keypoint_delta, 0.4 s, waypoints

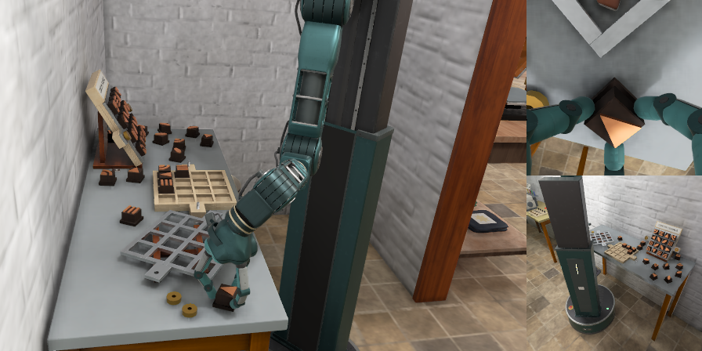R -14 607 780, 0 100 0, 100 0 3, 40, tips 0 -28 152, 25 14 152, -24 14 152. Base. Camera 637, 4 41 91, 100 -9 0

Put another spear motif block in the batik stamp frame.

R500498500517500500483500499t500509497i488493495m512494495 B500500500
